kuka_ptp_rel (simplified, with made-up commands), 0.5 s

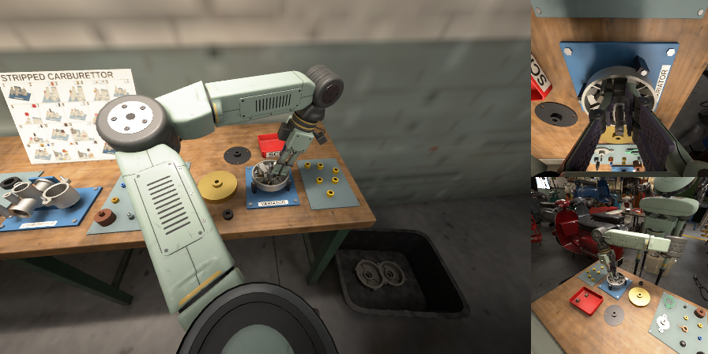R joints -35 111 83 107 73 108 17, 654 -89 83, -1 32 -95, -100 -1 0, 14. Torso joints 552. Base. Head -5 46. Camera 236 -7 482, 69 -6 -72, -9 -100 0

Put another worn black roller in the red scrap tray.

PTP_REL {A1 3.16, A2 1.95, A3 -5.71, A4 -10.74, A5 1.90, A6 3.21, A7 21.41}
GRIP(10.6)
